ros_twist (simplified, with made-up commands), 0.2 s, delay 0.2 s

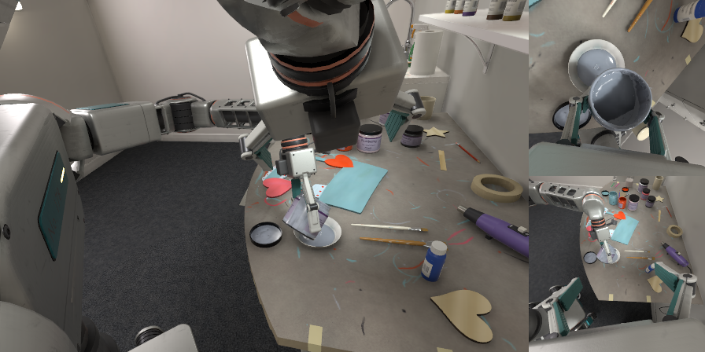R 480 -167 387, 47 49 -73, 84 -51 20, 144. L 583 22 84, -12 -41 -91, -21 -88 42, 88. Camera 272 -412 546, 37 77 -52, 87 -48 -9

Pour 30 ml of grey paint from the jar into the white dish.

right_twist: {linear: {x: 0.000, y: 0.000, z: 0.000}, angular: {x: 0.00, y: 0.00, z: 0.00}}
right_gripper: {position: 0.144}
left_twist: {linear: {x: 0.000, y: 0.000, z: 0.000}, angular: {x: 0.00, y: 0.00, z: 0.00}}
left_gripper: {position: 0.085}
